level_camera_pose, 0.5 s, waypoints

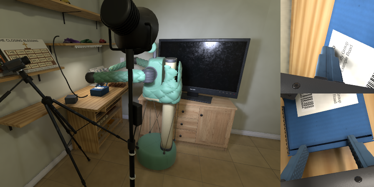R -507 560 2029, -15 85 -51, -97 -1 26, 70. L -588 559 1941, -68 70 20, 67 71 -20, 0. Base. Camera 1458, 0 32 95, 100 0 0
R373640757485585449403499526070 L353640735432570520567571480000 B500500500

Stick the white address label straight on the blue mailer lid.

R374642757486585449403500526070 L376641729432571520568571480000
